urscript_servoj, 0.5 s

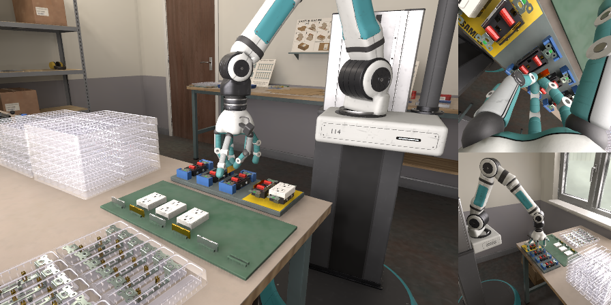R joints 42 16 126 1 38 57, 367 -277 822, 1 1 -100, -17 -99 -1, 5, tips 0 -4 145, 112 -37 129, 8 11 147, -7 11 146, -68 -22 147. Torso joints 573. Base. Camera 1071 61 1103, -85 -43 -30, -45 89 0
servoj([0.7398, 0.2759, 2.2061, 0.0168, 0.6567, 0.9864])
rq_move(247)
set_thumb([0.000, -0.004, 0.145])
set_index([0.112, -0.037, 0.129])
set_middle([0.008, 0.011, 0.147])
set_ring([-0.007, 0.011, 0.146])
set_little([-0.068, -0.022, 0.147])
set_torso([0.573])
set_base([0.000, 0.000, 0.0000])

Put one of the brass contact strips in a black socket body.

servoj([0.7407, 0.2797, 2.2087, 0.0034, 0.6536, 1.0049])
rq_move(255)
set_thumb([0.000, -0.001, 0.144])
set_index([0.111, -0.036, 0.130])
set_middle([0.008, 0.008, 0.145])
set_ring([-0.006, 0.006, 0.144])
set_base([0.000, 0.000, -0.0001])
